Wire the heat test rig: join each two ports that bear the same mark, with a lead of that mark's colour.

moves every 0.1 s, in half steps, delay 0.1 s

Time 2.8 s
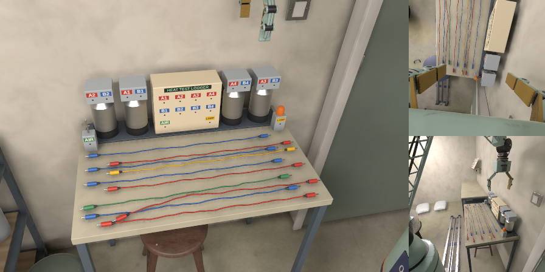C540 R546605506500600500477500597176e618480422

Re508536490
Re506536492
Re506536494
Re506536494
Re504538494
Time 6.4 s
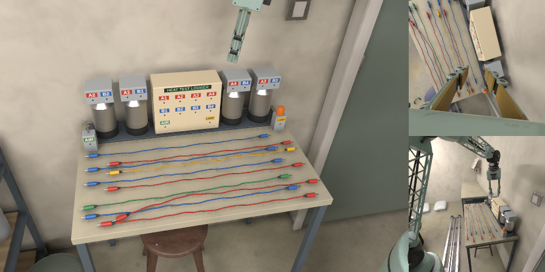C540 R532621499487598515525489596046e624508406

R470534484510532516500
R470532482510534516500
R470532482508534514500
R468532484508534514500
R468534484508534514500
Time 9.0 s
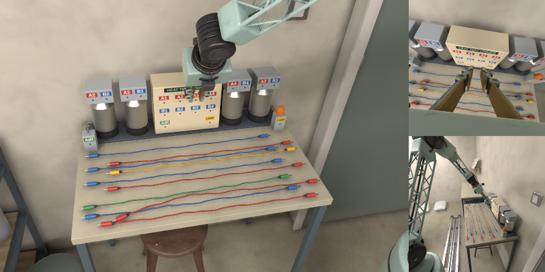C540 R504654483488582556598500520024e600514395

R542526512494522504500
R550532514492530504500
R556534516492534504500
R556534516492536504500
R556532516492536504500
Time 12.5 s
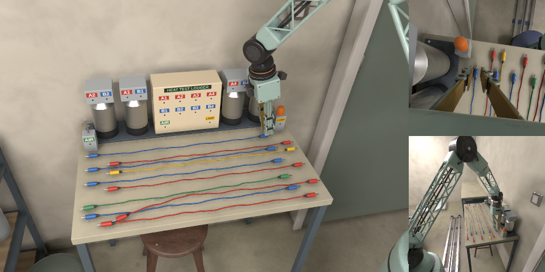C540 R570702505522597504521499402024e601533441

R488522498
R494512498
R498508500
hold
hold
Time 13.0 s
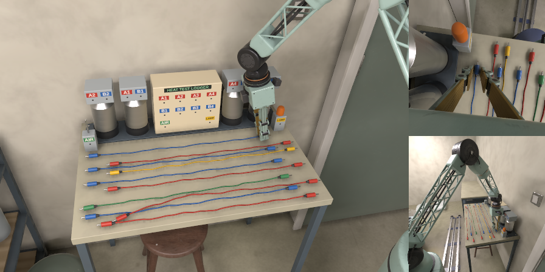C540 R568707504522597504521500402024e599535442

hold
R500500500500500500476
hold
hold
hold
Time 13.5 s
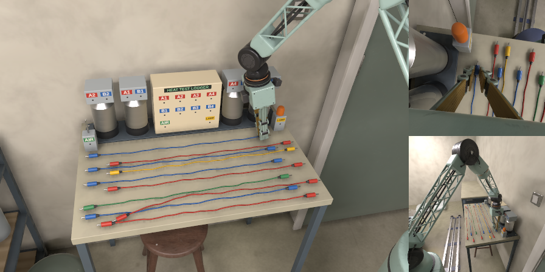C540 R568707505522597504521500402013e599535442

hold
hold
R500498500
R500486500
R500474498500498500500
R502466494500488500500
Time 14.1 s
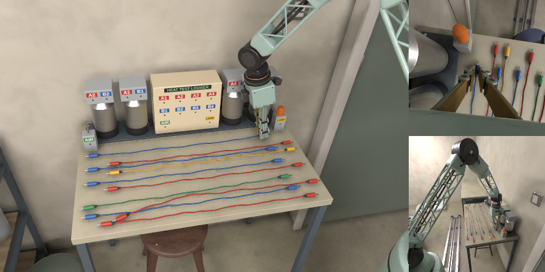C540 R568705504522597505522500402012e600534442

R504466492500478500500
R508462488500472500500
R510462486500466500500
R510460486500464498500
R510462486500464498500
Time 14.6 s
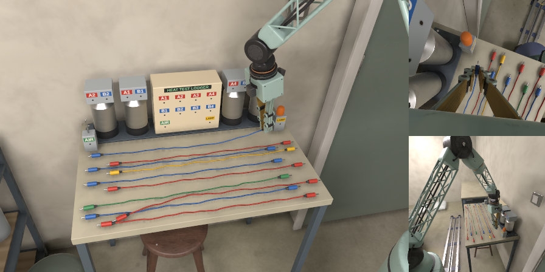C540 R570695502520598510545500411012e605527434

R510464488498464498500
R512464490498464500500
R512464492498464500500
R512464492500464500500
R512466494500464498500
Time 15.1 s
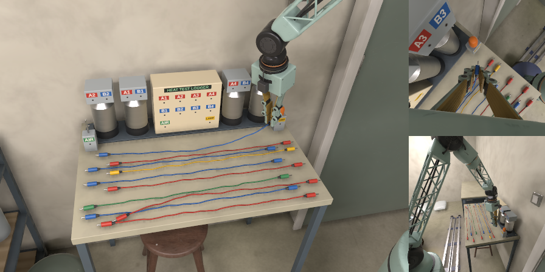C540 R573685499515598516573500431012e613518424

R512466498500464498500
R512466500498464500500
R514464502498464500500
R514464506500464500500
R512466508500464500500
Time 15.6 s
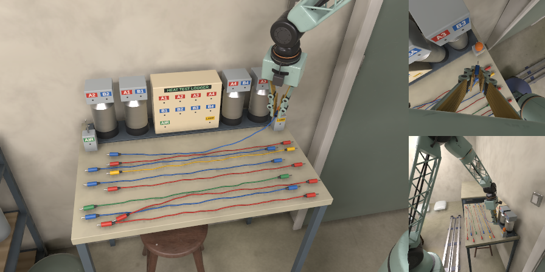C540 R576675499509598520592500460012e622512417

R512466512500464500500
R512466516500464500500
R510468520500462500500
R508470524502464500500
R506474532502464500500
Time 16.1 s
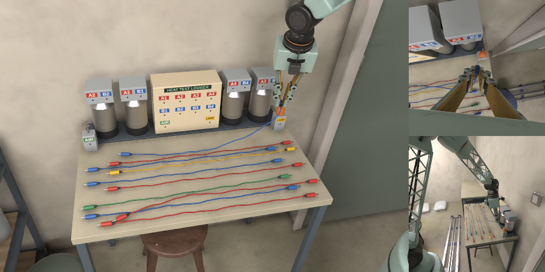C540 R579666504500598522600500498012e632507412

R504478534500466498500
R500484536500470498500
R496490532500476500500
R496496528
R498500522502496500500
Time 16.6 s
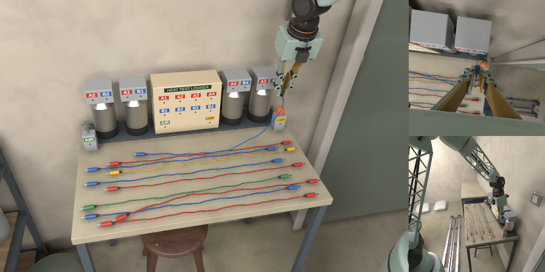C540 R579662512496598521598500521012e634508414

R496500514
hold
hold
hold
hold
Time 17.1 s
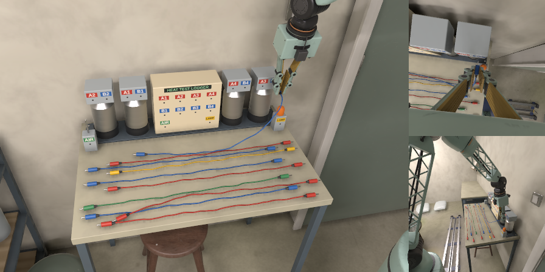C540 R579662514496597522598500522012e634509416

R498500508500500502500
R496500514
R496500518
R496500518
R496500520
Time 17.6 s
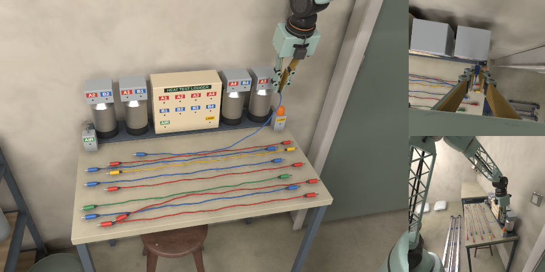C540 R578662517495598522598500522012e633509418

R494502524502500502500
R494500526
R494500528
R494500524
R494500518
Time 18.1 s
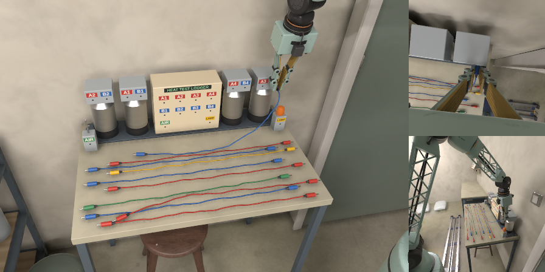C540 R577662520495598519598501522012e632511422

R496500510
R498500504508500502500
R498500502
hold
hold
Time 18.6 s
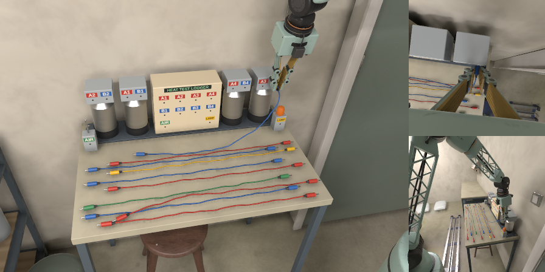C540 R577662520494597522598501522012e632510420

R500498502
R500500500502500500511
R500500498
hold
hold
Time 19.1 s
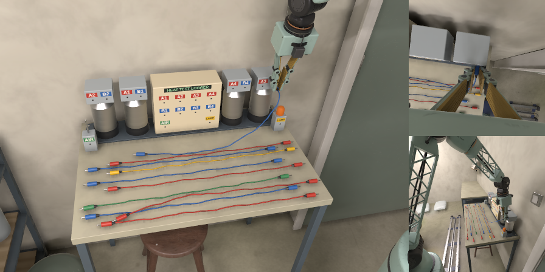C540 R577662520494597523598500522023e632510420

hold
R500500500
R500496500
R500486498
R500472492
R488458482500494500500
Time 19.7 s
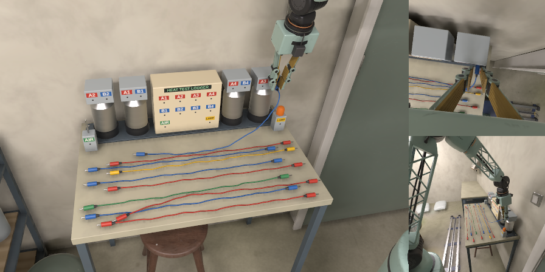C540 R577659519494597523598501522024e633509418

R470450474500486500500
R440460464498480500500
R416480457498474500500
R402504457500472498500
R400518457500470500500
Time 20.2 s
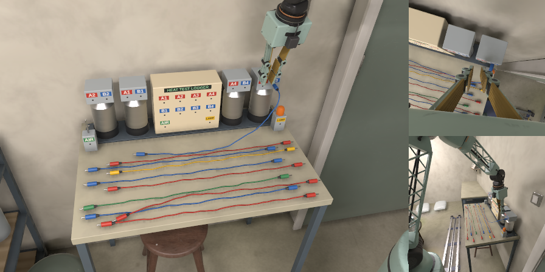C540 R561651510491597522591499540024e630508411

R398530463498468502500
R402534465498468502500
R402540465498466504500
R402542467498466504500
R402544469498466504500
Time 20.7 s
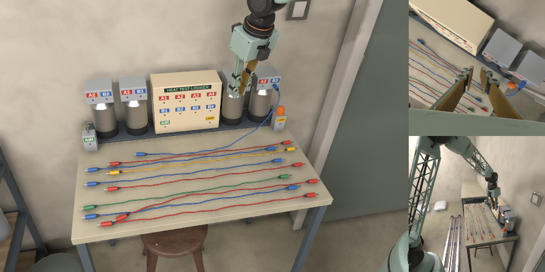C540 R534660500487598517576499565024e615514415

R402544469500464504500
R404546469500464504500
R406546469498466504500
R404546469498466504500
R404546469500464504500
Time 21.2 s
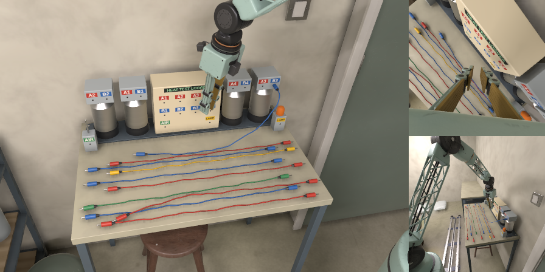C540 R511671492483598512554499584024e602521418

R402546469500466504500
R404548469498466504500
R404548469498466504500
R404546471500468506500
R404544469500468506500
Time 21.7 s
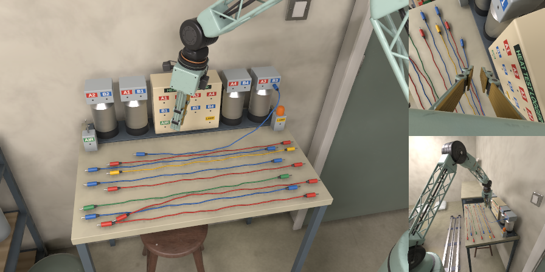C540 R486683484480598506525499597024e584533422

R404546469500468504500
R404546469500472504500
R408542471500474504500
R420534475500478504500
R434530479498482504500
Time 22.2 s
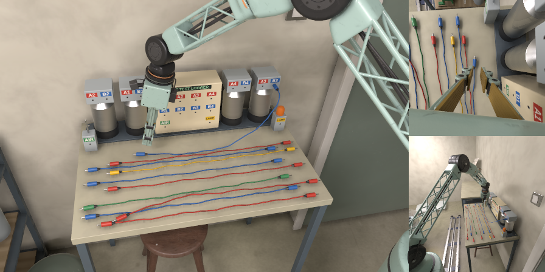C540 R461694476480598500498500600024e566548424

R456520486
R472514492500496506500
R486506496
hold
hold
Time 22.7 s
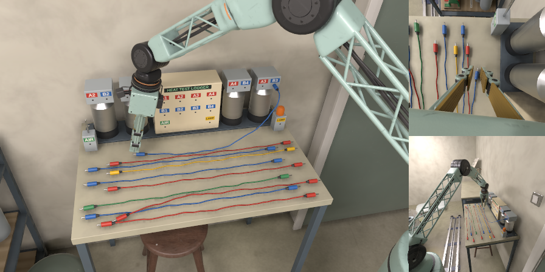C540 R452698472478598498492500600024e559555424

hold
hold
R508508502500502500500
R518518504
R524528504
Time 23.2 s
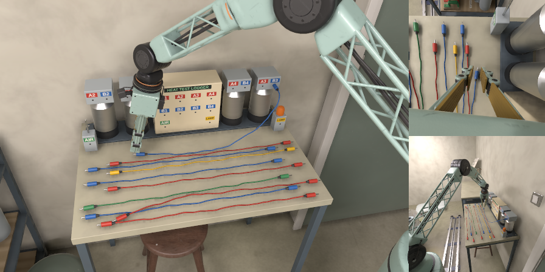C540 R454700473478597498492500600024e559555424

R522530504
R518528502
R512522502
R506514500
R502508500
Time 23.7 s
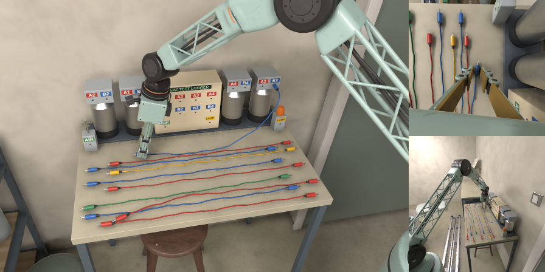C540 R458706474477597498492500600024e560555426

hold
R500500500500502500476
hold
hold
hold
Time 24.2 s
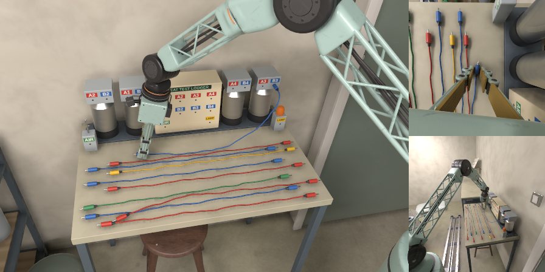C540 R458707474477597499493500600013e560555426

hold
hold
R500498500
R500488500
R502474500500502500500
R508460500500510500500
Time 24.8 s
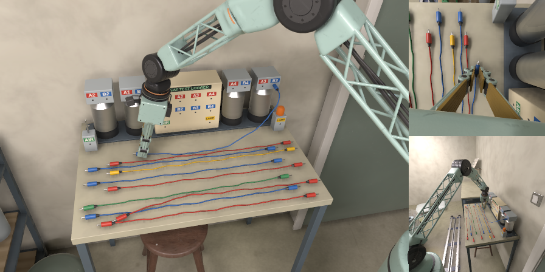C540 R458706474477597499493500600012e560555426

R516454500500520498500
R528452498500528498500
R538454498500534498500
R546458498500536498500
R548466500500536498500
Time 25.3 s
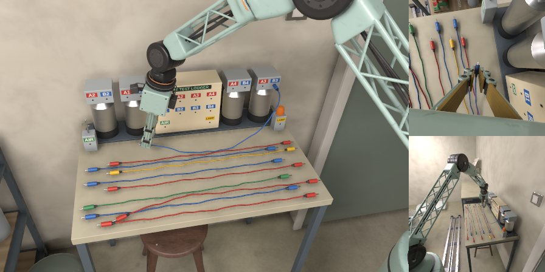C540 R464694474477597503514500599012e567545421

R550476500498536498500
R552478500500536498500
R552482504500536498500
R552486504500536496500
R552490508498538496500
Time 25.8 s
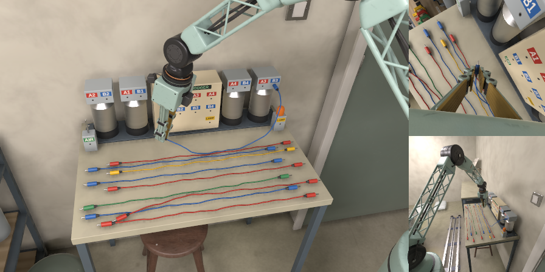C540 R477687474478597511546500589012e577535416

R552492508500538496500
R552492514500536498500
R554496516500536498500
R552498520500536498500
R550498522500536496500
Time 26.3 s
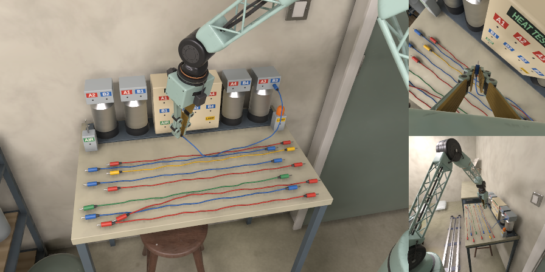C540 R492685477484597517574501568012e584529414

R546500530500536496500
R544502538500538498500
R540502544500536498500
R532502548500534498500
R520502550502530498500
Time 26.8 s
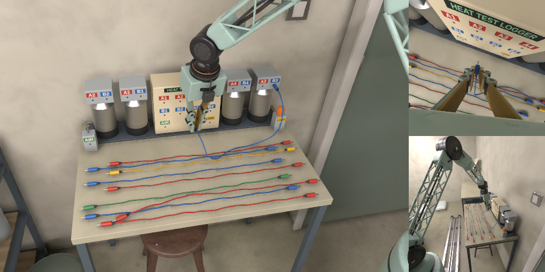C540 R504684486490597520592501539012e588528417

R510502546502524498500
R500500536
R496500526502504500500
R496500514
R498500506502500500500
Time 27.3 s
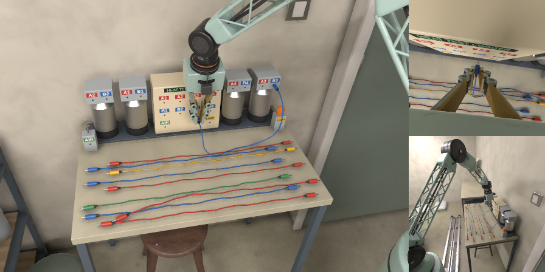C540 R506685497495598521598500522012e586532422

R500498500
hold
hold
hold
R498500508
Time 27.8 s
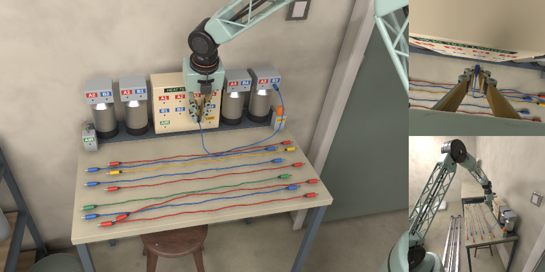C540 R506685497495597522598500522012e586532422

R498500514
R496500518
R496500518
R496500520
R496500522
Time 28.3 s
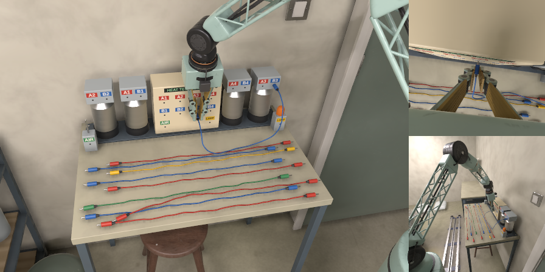C540 R505685501495598522598500522012e585533425

R494500524
R494500524
R494500522504500502500
R496500514
R498500506
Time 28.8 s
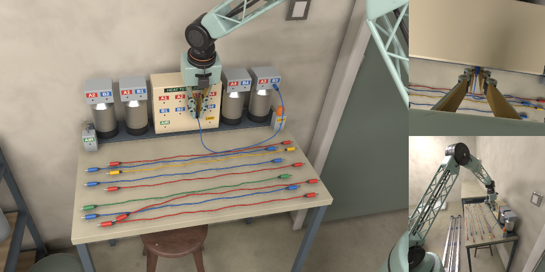C540 R504685504496598520598500522012e584535427

R498500500
R500500500
hold
R500500502
hold
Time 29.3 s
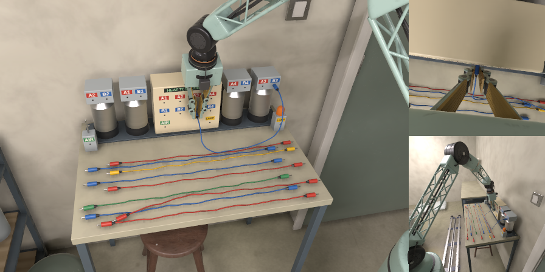C540 R504685504495597522598500522012e585534426

R500500502500500500511
hold
hold
hold
R500498498
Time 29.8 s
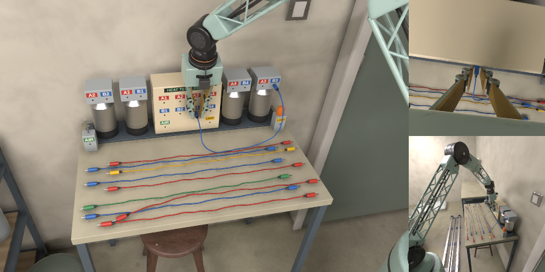C540 R504685504495597522598500522023e585534427

R500486496
R500472492
R494458484500492500500
R484448474500480500500
R466448464500470500500
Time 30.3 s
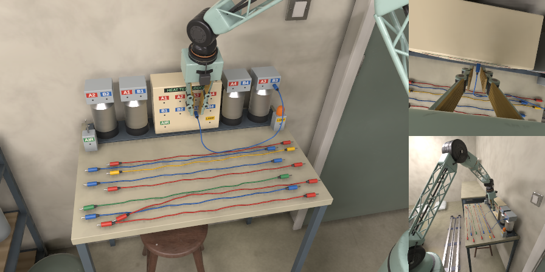C540 R503678502494597522596500526023e587532424

R450460456500466500500
R440476456500464498500
R438488455500462500500
R436502459498462500500
R438508461498462502500
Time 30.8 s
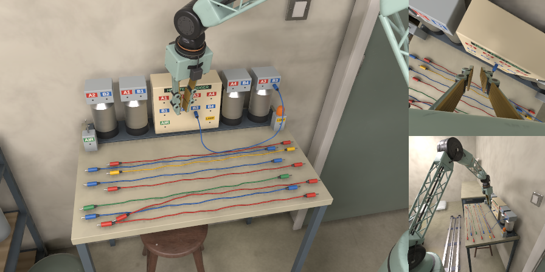C540 R490670490488597519583499556023e586529417

R438516463498462502500
R440518468498462502500
R440524468498462502500
R442526470500462502500
R442526472500464504500
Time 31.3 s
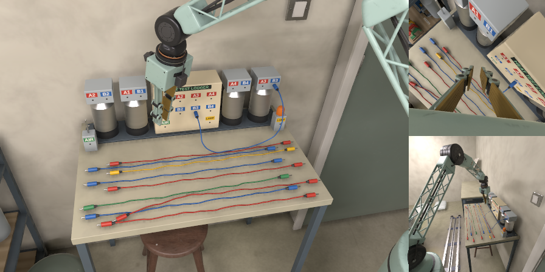C540 R473675480483598513558499582023e577535416

R442528470498462504500
R442528470498462504500
R442532472500462502500
R442534472500464502500
R442534472498462502500
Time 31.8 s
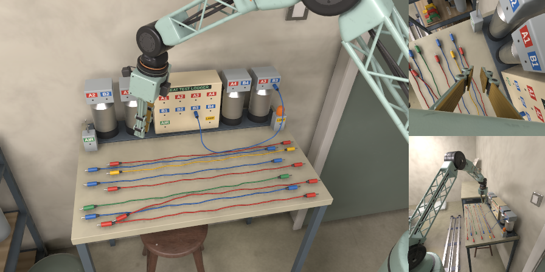C540 R458682472480598506526499597023e567543417

R442534470498462504500
R438536469500464504500
R438536469500464504500
R438536469498464502500
R444534472498470502500
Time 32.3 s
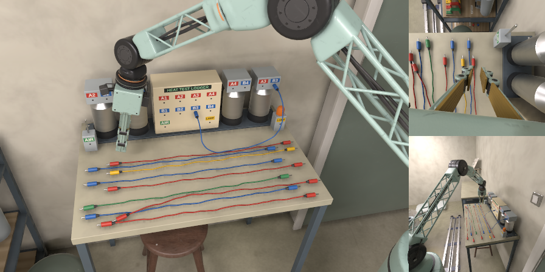C540 R441692464479598498491500600023e555556418

R452530476500478504500
R466520484500486504500
R478512490
R490508494
R496502498
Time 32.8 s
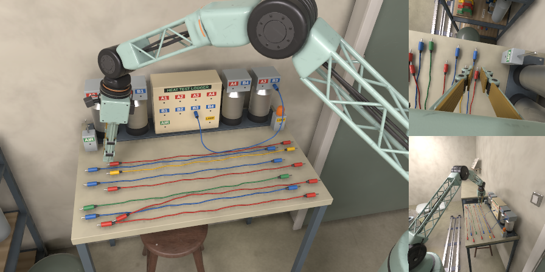C540 R432698459479598494476500597023e547566418

hold
hold
hold
hold
R508508504492500498497
R516516510486500496500
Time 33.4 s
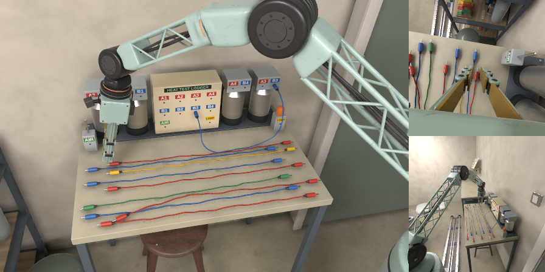C540 R431698459478597495476500597023e547566418

R520526516482500496500
R522528512482500498500
R518530508486500498500
R512524502
R506514500
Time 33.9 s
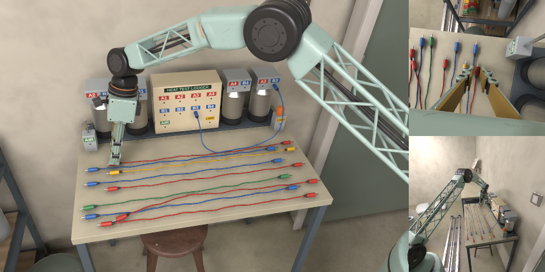C540 R436704462481597482477514596020e546572426

R504508500
R502502500
hold
R500500498500500500479
hold
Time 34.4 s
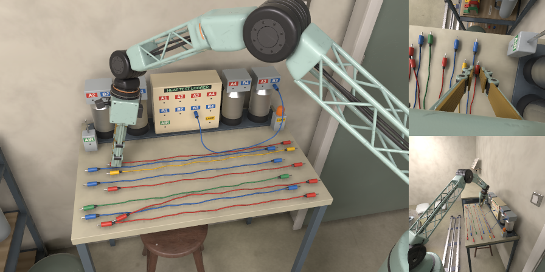C540 R437706462481596481476514596020e546573427

R500500500
hold
hold
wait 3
R500486502
R500470504502502500500
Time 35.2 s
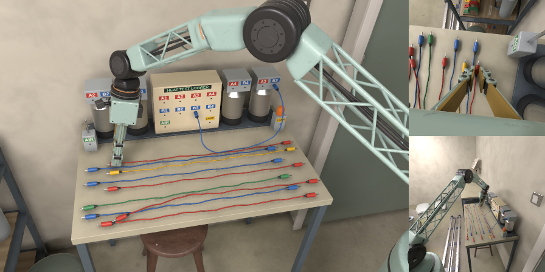C540 R437706462481596481476514596012e547573427

R508450506502510498500
R514436506502520498500
R528424506502530498500
R542420506504534498500
R552424504504536496500
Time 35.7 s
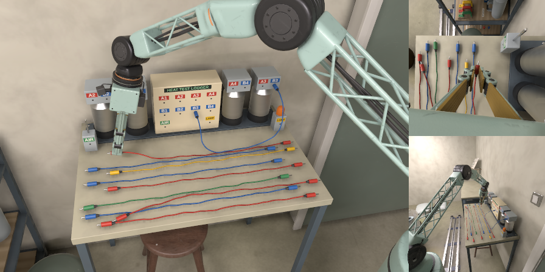C540 R440692463479597485490513599012e553562424

R556432504502536494500
R558442506502536494500
R562446509502536494500
R564450509504538496500
R568456509504538494500
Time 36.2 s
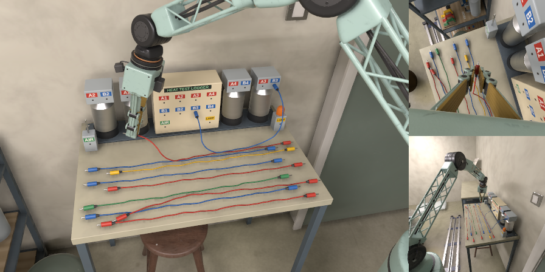C540 R455675465477597495525510596012e568542417

R570462509502536494500
R570466513502536494500
R572472515502538494500
R572474517504538494500
R574480521504536494500
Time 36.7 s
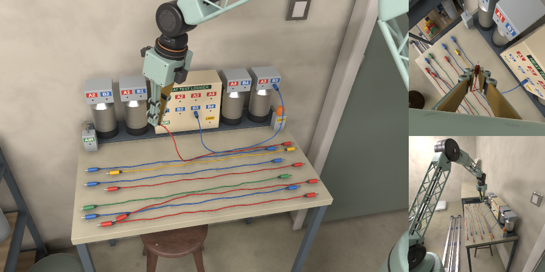C540 R474665468479598506557508582012e583528410

R576486523504536494500
R576494527502538494500
R576500533502538494500
R574510543502538494500
R568520551504538494500
